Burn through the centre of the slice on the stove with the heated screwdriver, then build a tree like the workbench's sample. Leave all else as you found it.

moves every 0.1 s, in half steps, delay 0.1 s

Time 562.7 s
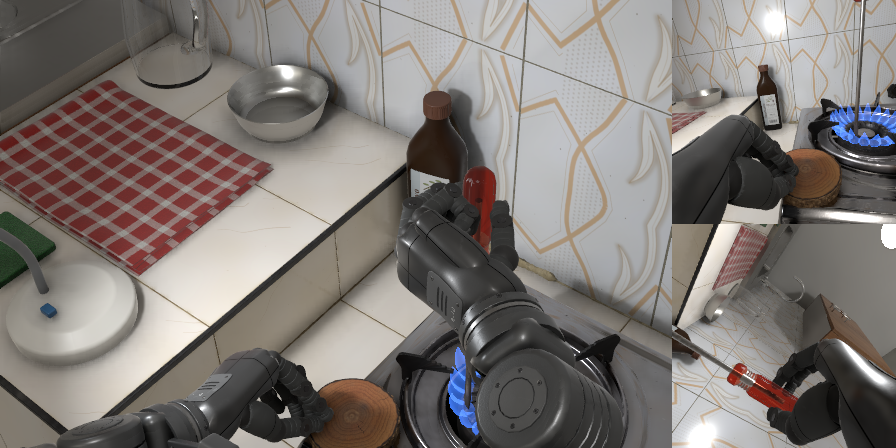C543 R519636399538503592408499538017t516531624i524563626m507563625r490543556l478541551e517645270 L482696395563576516478538410000t514458623i522449626m504450625r487449622l472447609e371670341

hold
hold
hold
hold
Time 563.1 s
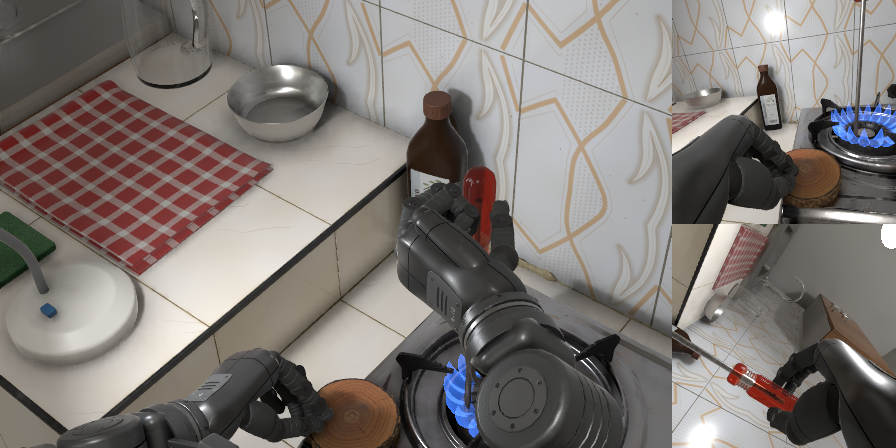C543 R519636399538503592408499538017t516531624i524563626m507563625r490543556l478541551e517645270 L482696395563576516478538410000t514458623i522449626m504450625r487449622l472447609e371670341

R489480495
R475464493500496500500
R455460491502488501500
R441472490500480500500
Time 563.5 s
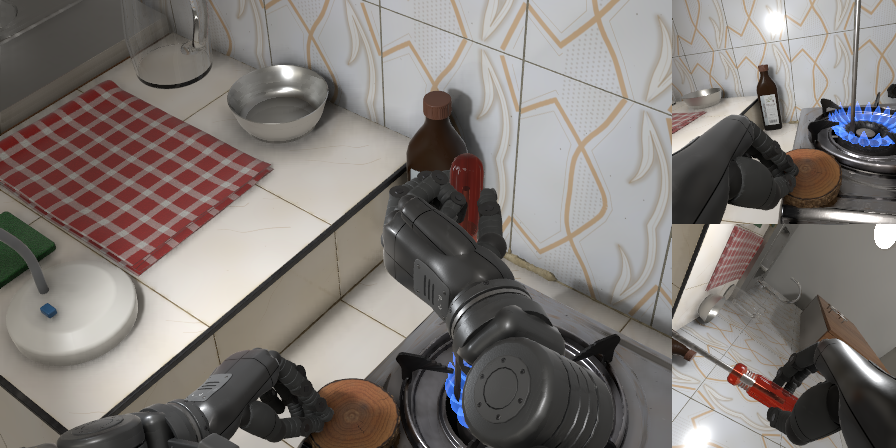C543 R514631399535503594406499535017t516531624i524563626m507563625r490543556l478541551e517643270 L482696395562576516478538410000t514458623i522449626m504450625r487449622l472447609e371670341

R427484488500474500500
R424492489501472498500
R428504490501474498500
R438510491500478500500
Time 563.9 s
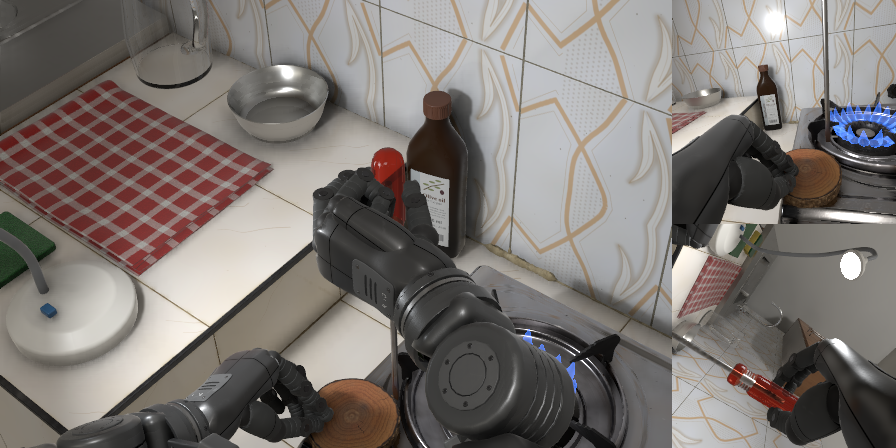C543 R499629398518503598402499518017t516531624i524563626m507563625r490543556l478541551e515643271 L482696395563576516478538410000t514458623i522449626m504450625r487449622l472447609e371670341

R457514492502486501500
R472516494502492501500
R489510495500498500500
hold
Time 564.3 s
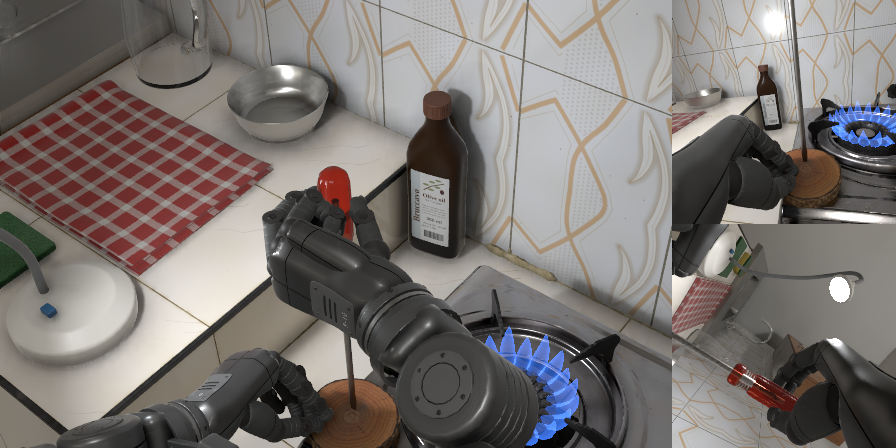C543 R491633397509503600400499510017t516531624i524563626m507563625r490543556l478541551e513647272 L482696395563576516478538410000t514458623i522449626m504450625r487449622l472447609e371670341

hold
hold
R501500496
R499502496
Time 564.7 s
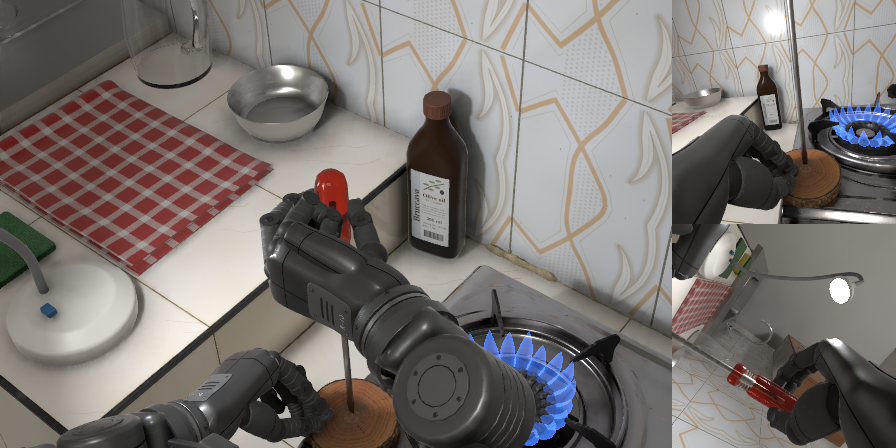C543 R490633397510503599400499510017t516531624i524563626m507563625r490543556l478541551e513647272 L482696395563576516478538410000t514458623i522449626m504450625r487449622l472447609e371670341

R499506496
R501508496
R501510496
R501508496
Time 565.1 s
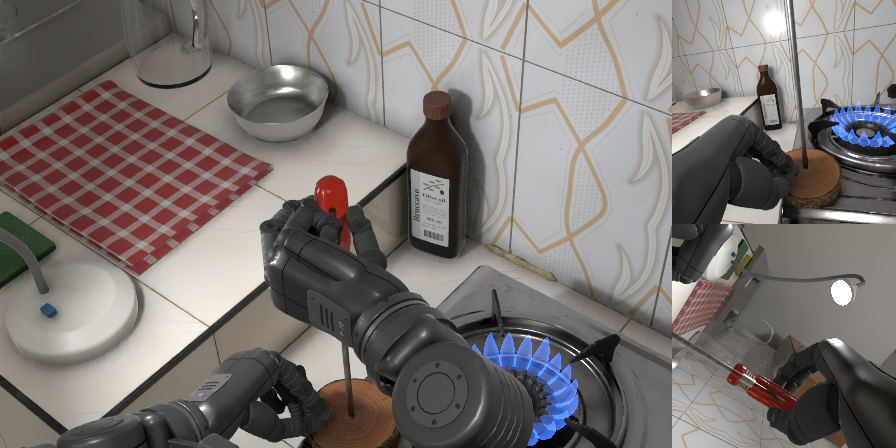C543 R490635397510503599400499510017t515531624i524563626m507563625r490543556l478541551e513649272 L482696395563576516478538410000t514458623i522449626m504450625r487449622l472447609e371670341

hold
hold
hold
R501506498
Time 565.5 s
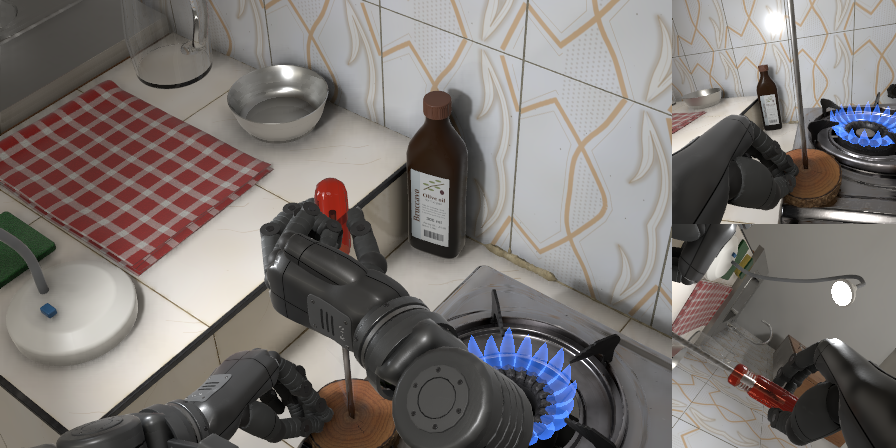C543 R490635396510502599400499510017t515531624i524563626m506563625r490543556l478541551e513649272 L482696395563576516478538410000t514458623i522449626m504450625r487449622l472447609e371670341

R501508498
hold
hold
hold
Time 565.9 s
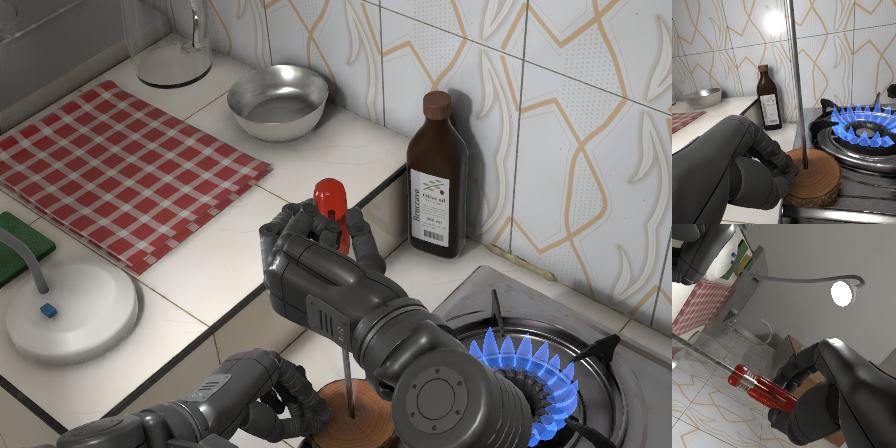C543 R490635396510502600400499510017t514531624i524563625m506563625r490543556l478541551e513649272 L482696395563576516478538410000t514458623i522449626m504450625r487449622l472447609e371670341

Rt503524491
hold
hold
hold
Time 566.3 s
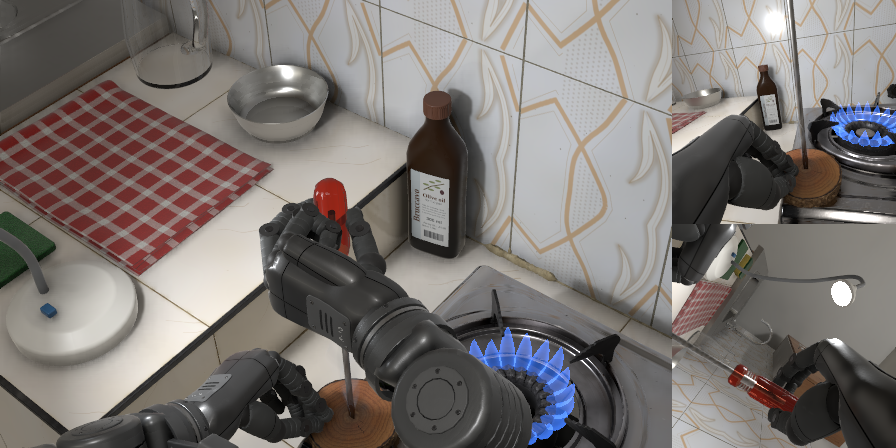C543 R490635396510502600400499510017t514531624i524563625m506563625r490543556l478541551e513649272 L482696395563576516478538410000t514458623i522449626m504450625r487449622l472447609e371670341

hold
hold
hold
hold
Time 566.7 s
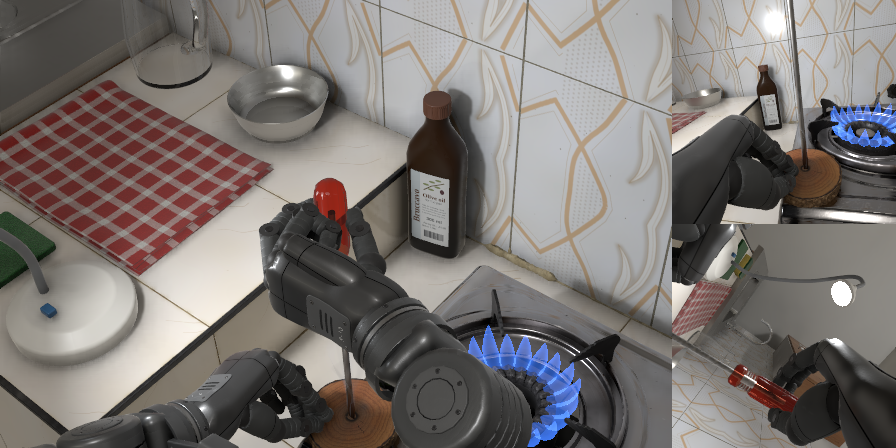C543 R490635396510502600400499510017t514531624i524563625m506563625r490543556l478541551e513649272 L482696395563576516478538410000t514458623i522449626m504450625r487449622l472447609e371670341

hold
Rt504524491
hold
hold
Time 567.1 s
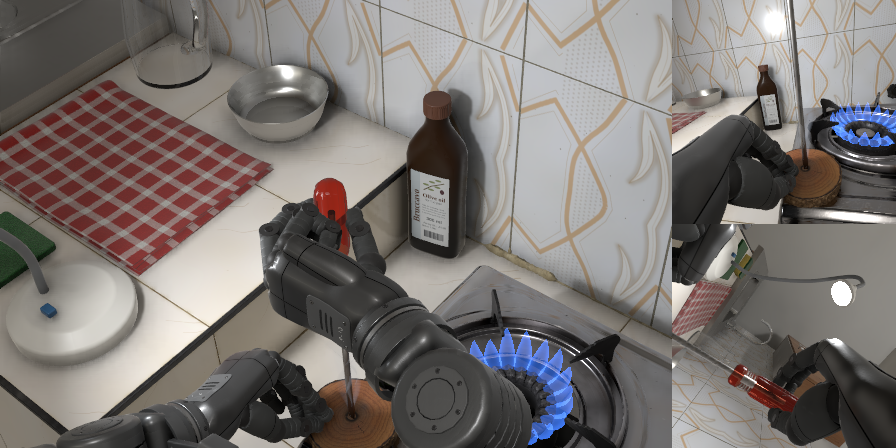C543 R490635396510502600400499510017t515531624i524563625m506563625r490543556l478541551e513649272 L482696395563576516478538410000t514458623i522449626m504450625r487449622l472447609e371670341

hold
hold
hold
hold
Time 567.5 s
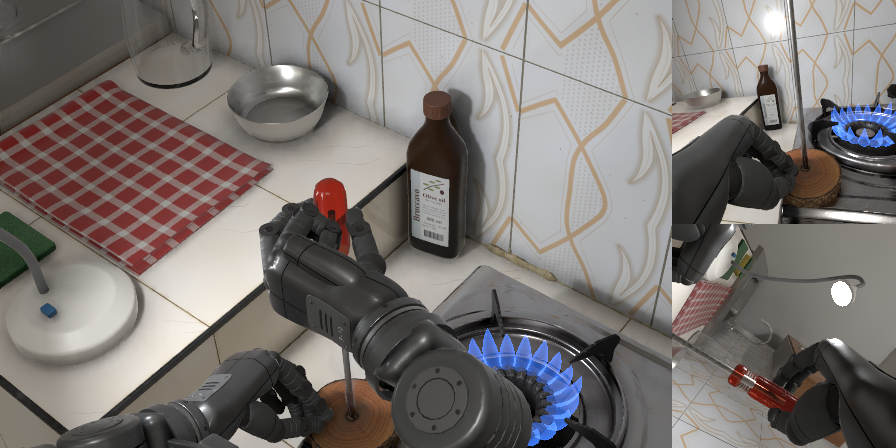C543 R490635396510502600400499510017t515531624i524563625m506563625r490543556l478541551e513649272 L482696395563576516478538410000t514458623i522449626m504450625r487449622l472447609e371670341

hold
hold
hold
hold
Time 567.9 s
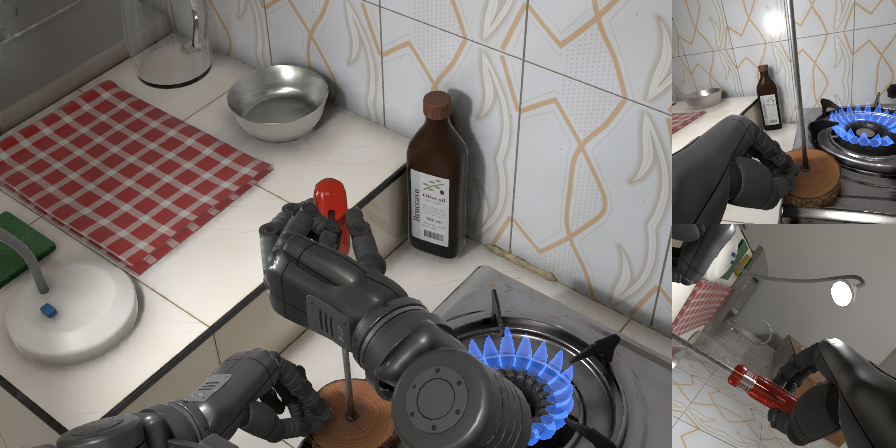C543 R490635396510502600400499510017t515531624i524563625m506563625r490543556l478541551e513649272 L482696395563576516478538410000t514458623i522449626m504450625r487449622l472447609e371670341

hold
hold
hold
hold
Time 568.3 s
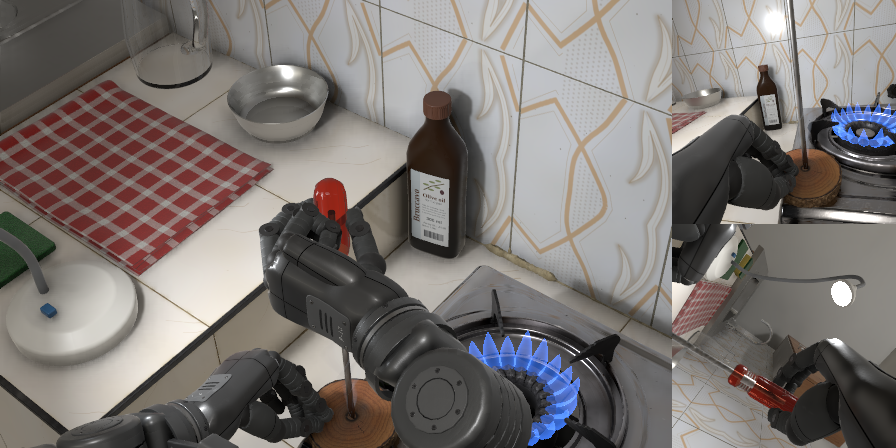C543 R490635396510502600400499510017t515531624i524563625m506563625r490543556l478541551e513649272 L482696395563576516478538410000t514458623i522449626m504450625r487449622l472447609e371670341

Rt505524491
hold
hold
hold
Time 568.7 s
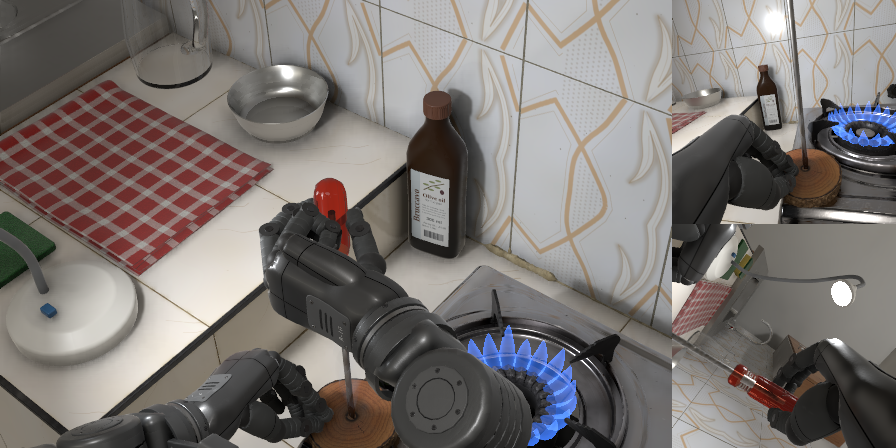C543 R490635396510502600400499510017t515531624i524563625m506563625r490543556l478541551e513649272 L482696395563576516478538410000t514458623i522449626m504450625r487449622l472447609e371670341

hold
hold
hold
hold
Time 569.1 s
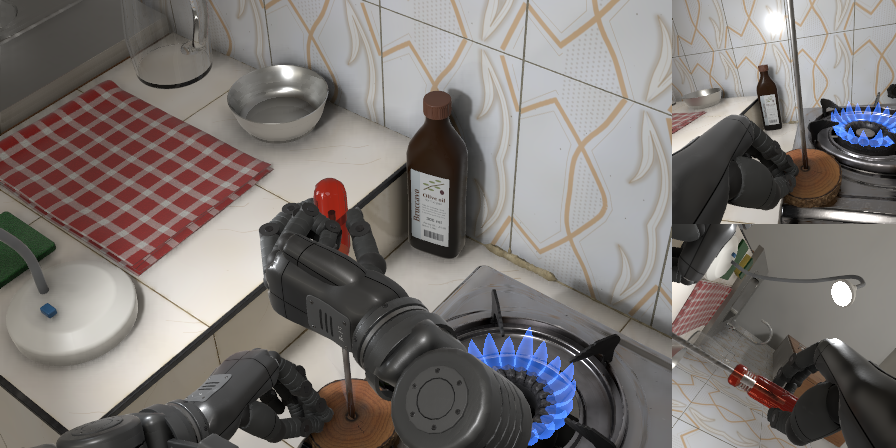C543 R490635396510502600400499510017t515531624i524563625m506563625r490543556l478541551e513649272 L482696395563576516478538410000t514458623i522449626m504450625r487449622l472447609e371670341

hold
hold
hold
hold
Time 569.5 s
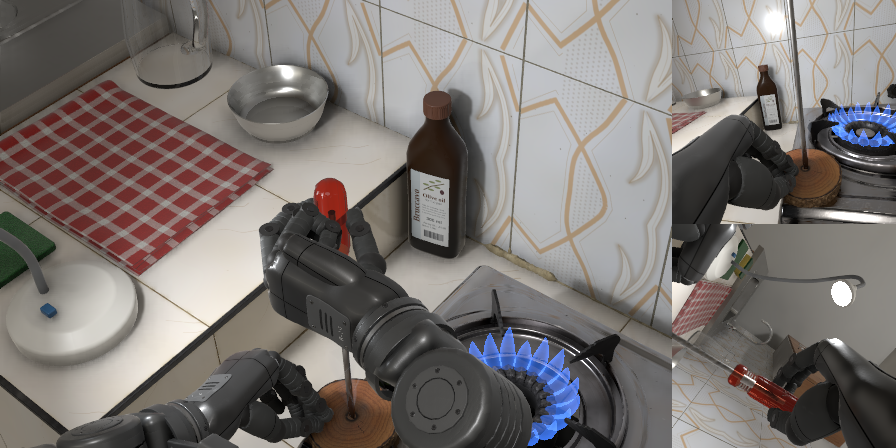C543 R490635396510502600400499510017t515531624i524563625m506563625r490543556l478541551e513649272 L482696395563576516478538410000t514458623i522449626m504450625r487449622l472447609e371670341

hold
hold
hold
hold
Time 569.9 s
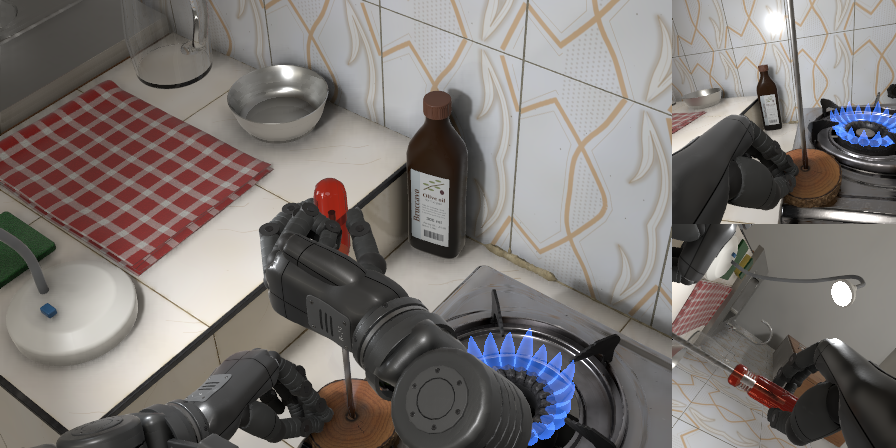C543 R490635396510502600400499510017t515531624i524563625m506563625r490543556l478541551e513649272 L482696395563576516478538410000t514458623i522449626m504450625r487449622l472447609e371670341

hold
hold
hold
hold
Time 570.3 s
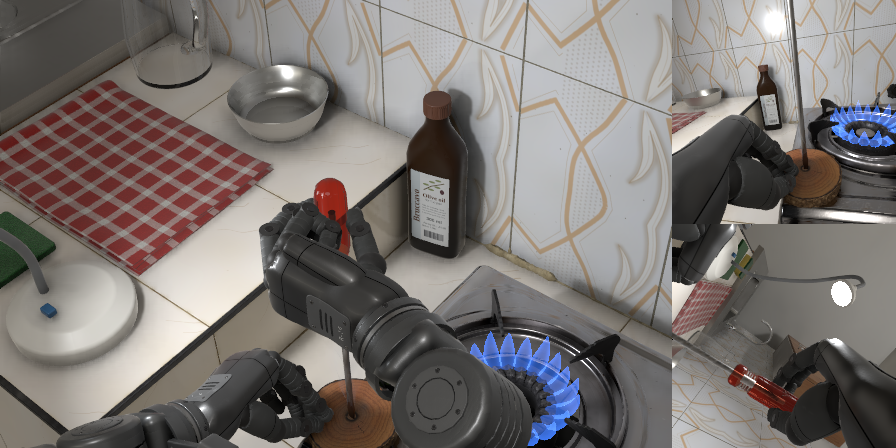C543 R490635396510502600400499510017t515531624i524563625m506563625r490543556l478541551e513649272 L482696395563576516478538410000t514458623i522449626m504450625r487449622l472447609e371670341

hold
hold
hold
hold
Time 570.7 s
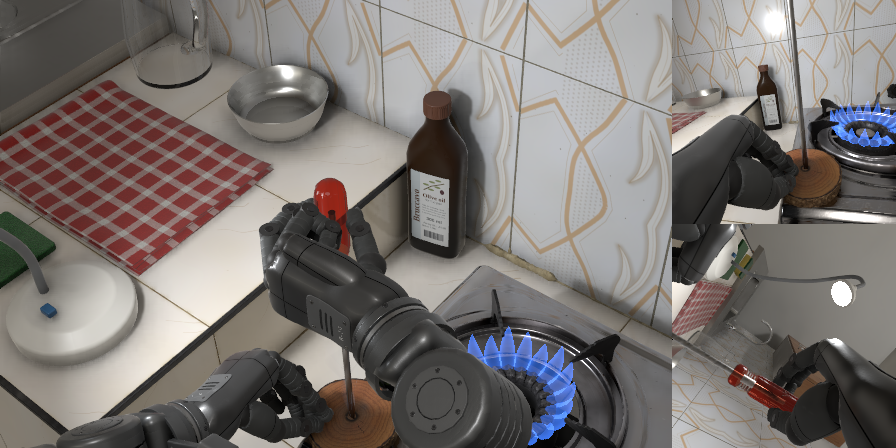C543 R490635396510502600400499510017t515531624i524563625m506563625r490543556l478541551e513649272 L482696395563576516478538410000t514458623i522449626m504450625r487449622l472447609e371670341

hold
hold
hold
hold
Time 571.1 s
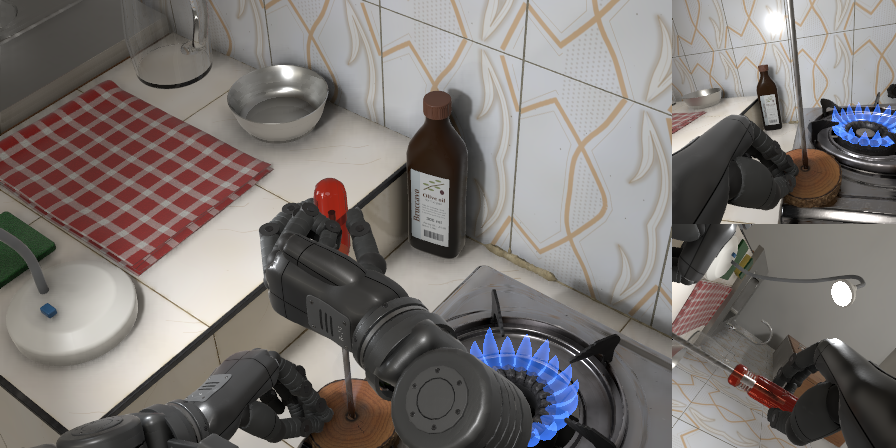C543 R490635396510502600400499510017t515531624i524563625m506563625r490543556l478541551e513649272 L482696395563576516478538410000t514458623i522449626m504450625r487449622l472447609e371670341

hold
hold
hold
hold
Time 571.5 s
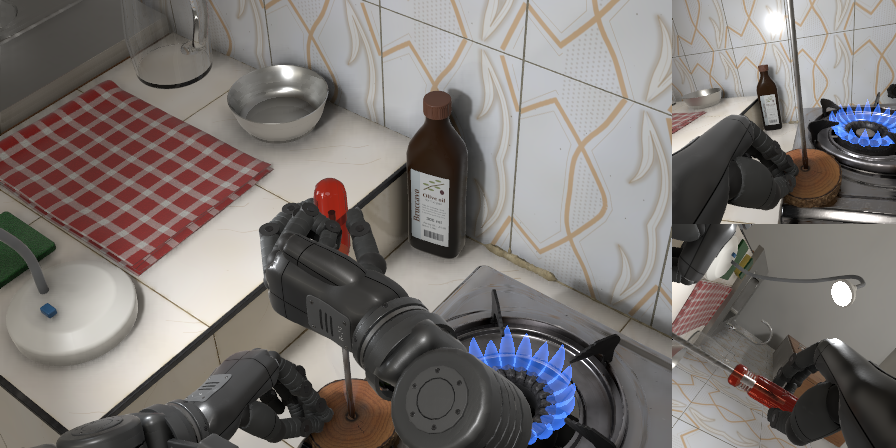C543 R490635396510502600400499510017t515531624i524563625m506563625r490543556l478541551e513649272 L482696395563576516478538410000t514458623i522449626m504450625r487449622l472447609e371670341

hold
hold
hold
hold
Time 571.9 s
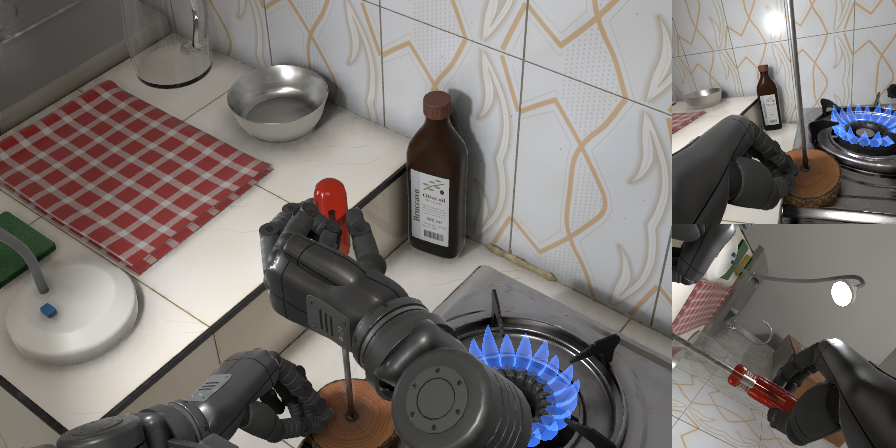C543 R490635396510502600400499510017t515531624i524563625m506563625r490543556l478541551e513649272 L482696395563576516478538410000t514458623i522449626m504450625r487449622l472447609e371670341

hold
hold
Rt506525491i498487495
hold
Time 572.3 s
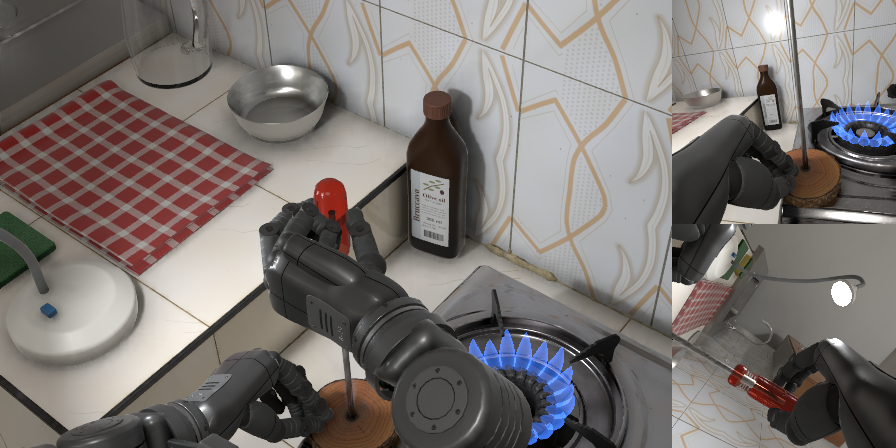C543 R490635396510502600400499510017t515531624i524563625m506563625r490543556l478541551e513649272 L482696395563576516478538410000t514458623i522449626m504450625r487449622l472447609e371670341

hold
hold
hold
hold
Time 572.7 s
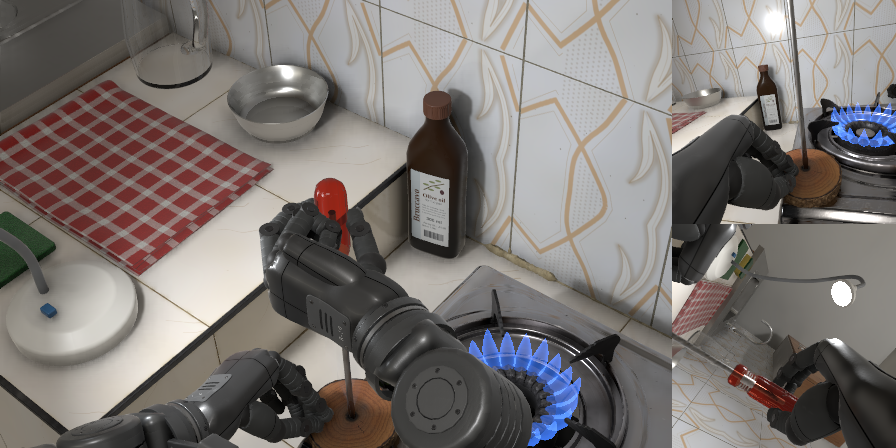C543 R490635396510502599400499510017t515530624i524563625m506563625r490543556l478541551e513649272 L482696395563576516478538410000t514458623i522449626m504450625r487449622l472447609e371670341

hold
hold
hold
hold
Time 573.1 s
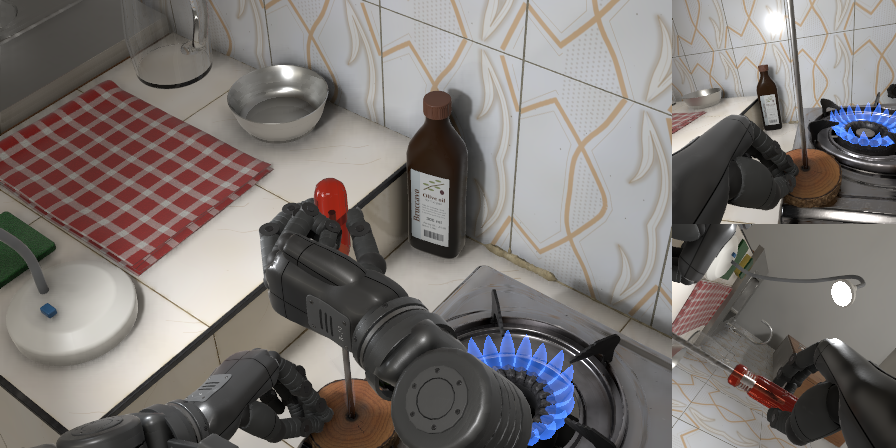C543 R490635396510502599400499510017t515530624i524563625m506563625r490543556l478541551e513649272 L482696395563576516478538410000t514458623i522449626m504450625r487449622l472447609e371670341

hold
hold
hold
hold
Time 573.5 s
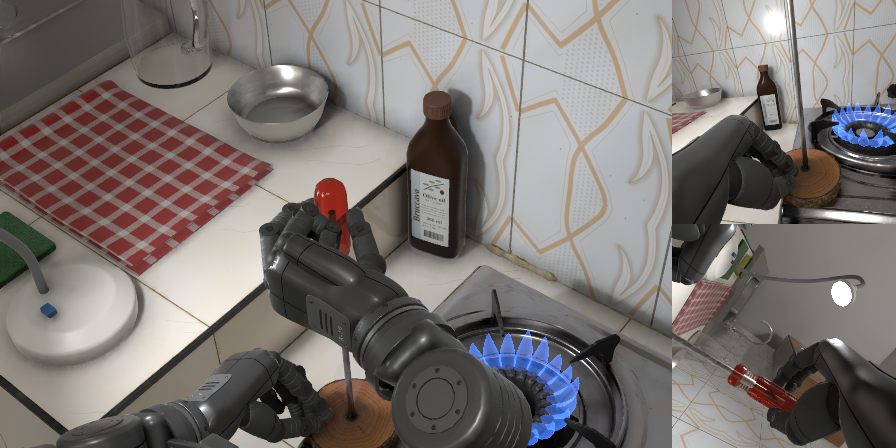C543 R490635396510502599400499510017t515530624i524563625m506563625r490543556l478541551e513649272 L482696395563576516478538410000t514458623i522449626m504450625r487449622l472447609e371670341

hold
hold
hold
hold
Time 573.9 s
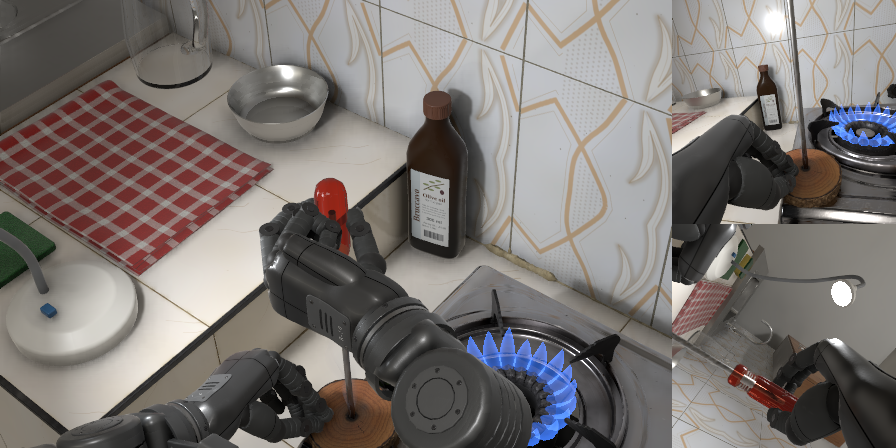C543 R490635396510502599400499510017t515530624i524563625m506563625r490543556l478541551e513649272 L482696395563576516478538410000t514458623i522449626m504450625r487449622l472447609e371670341

hold
hold
hold
hold
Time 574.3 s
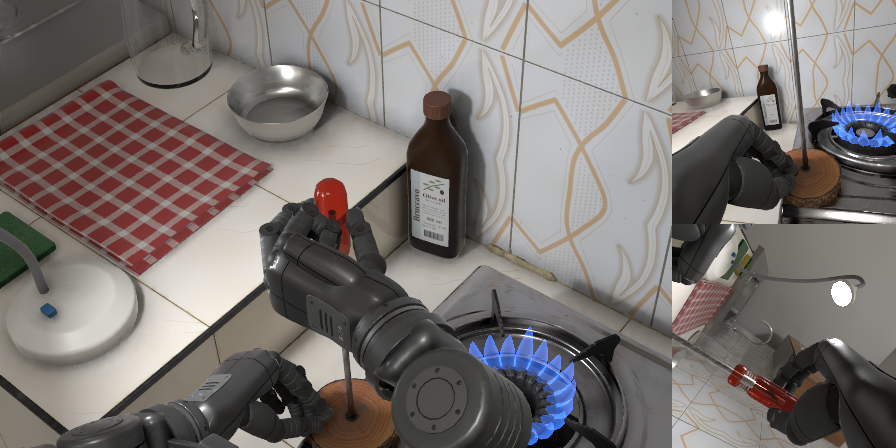C543 R490635396510502599400499510017t515530624i524563625m506563625r490543556l478541551e513649272 L482696395563576516478538410000t514458623i522449626m504450625r487449622l472447609e371670341

hold
hold
hold
hold
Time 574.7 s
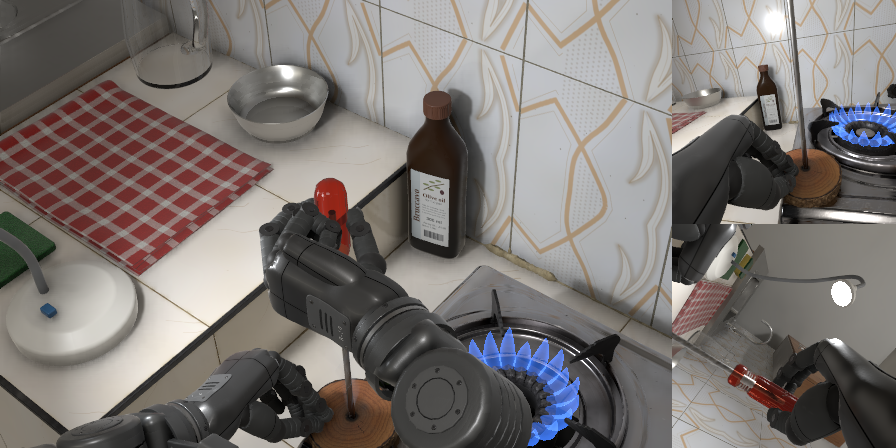C543 R490635396510502599400499510017t515530624i524563625m506563625r490543556l478541551e513649272 L482696395563576516478538410000t514458623i522449626m504450625r487449622l472447609e371670341

hold
hold
R502502499
R502496499
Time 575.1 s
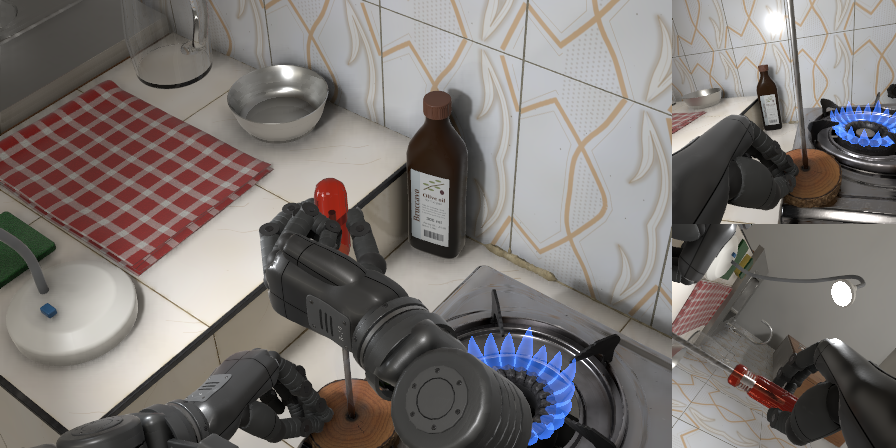C543 R490635396510502599400499510017t516530624i524563625m506563625r490543556l478541551e513649272 L482696395563576516478538410000t514458623i522449626m504450625r487449622l472447609e371670341

R501492498
R503486497
R519476497500504500500
R540470499500508500500t501525491m499489496
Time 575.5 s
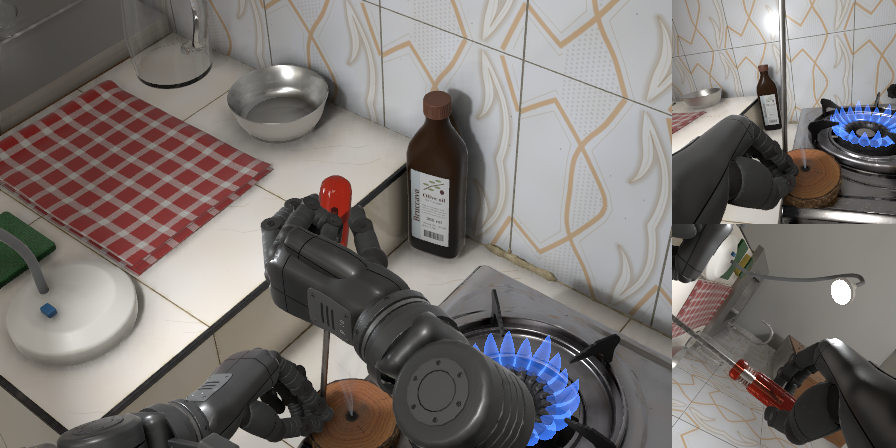C543 R491633397510503599401499510017t519530624i524563625m507561625r490543556l478541551e513648272 L482696395563576516478537410000t514458623i522449626m504450625r487450622l472447609e371670341

R562476503499518502500
R578486505499526502500
R583494507500530500500
R579498506500528500500t500525491
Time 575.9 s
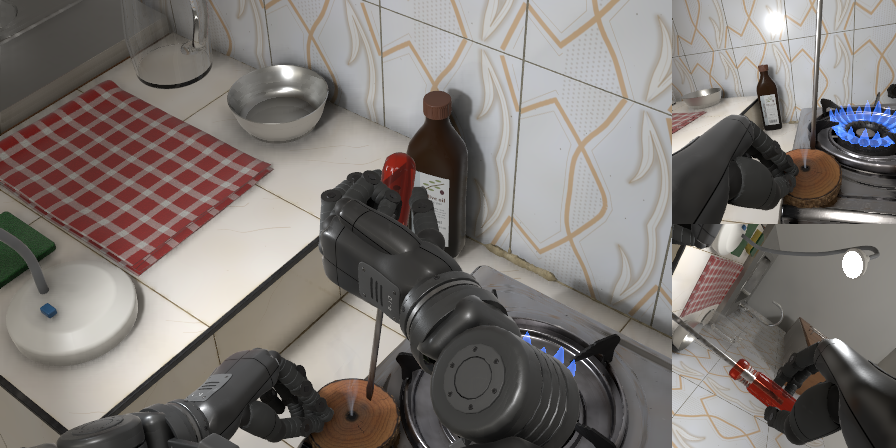C543 R505630398524504597403499524017t519530624i524563625m506561625r490543556l478541551e516644271 L482696395563576516478538410000t514458623i522449626m504450625r487449622l472447609e371670341

R563510503500522500500
R548522501500516500500
R529528500
R515526500t499525491i498487496
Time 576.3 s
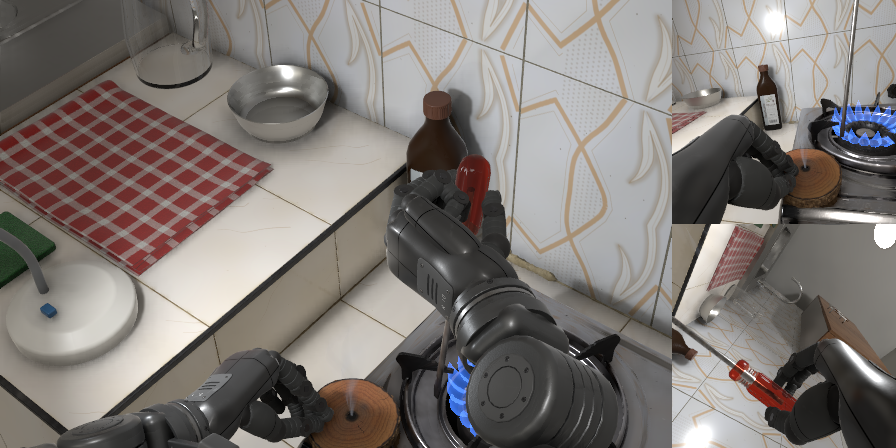C543 R518634399538504592408499538017t518530624i524563625m506562625r490543556l478541551e518643270 L482696395562576516478538410000t514458623i522449626m504450625r487449622l472447609e371670341

R507516498
hold
hold
hold
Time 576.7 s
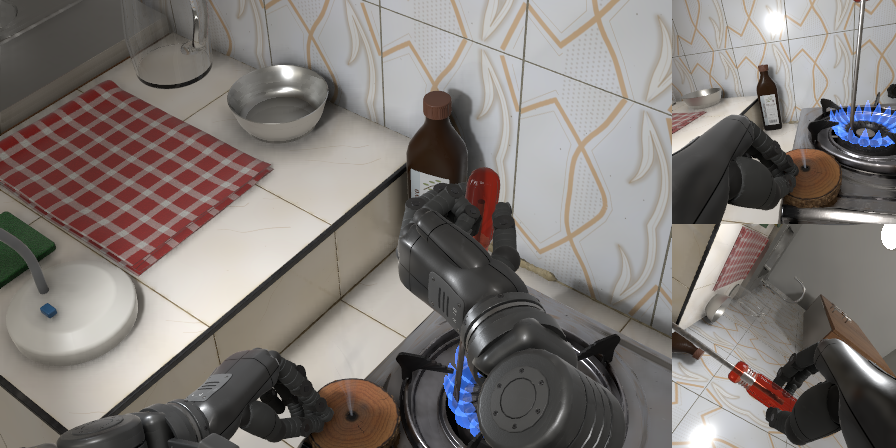C543 R519636399538504592408499538017t517530624i524563625m506562626r490543556l478541551e517645270 L482696395563576516478538410000t514458623i522449626m504450625r487449622l472447609e371670341

R499496498500500494500
R497494497499500489500
R497496497500500492500
R499496496501500496500
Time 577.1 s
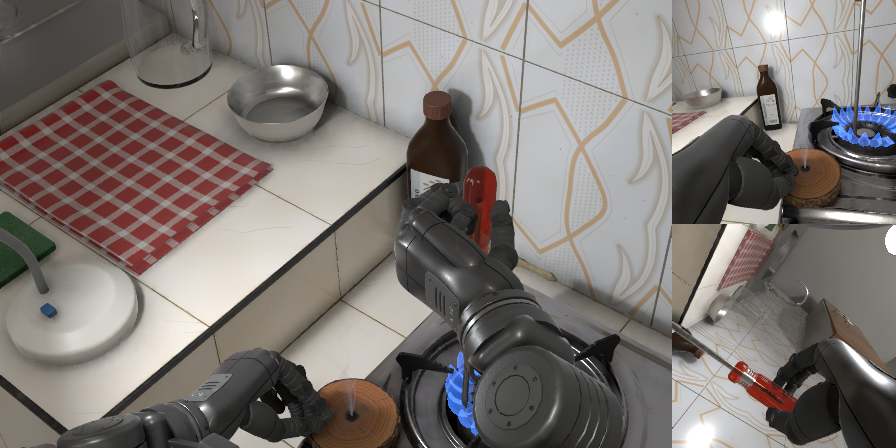C543 R519636399538502592408504538017t517530624i524563625m506562626r490543556l478541551e517644270 L482696395563576516478538410000t514458623i522449626m504450625r487449622l472447609e371670341

hold
hold
hold
hold
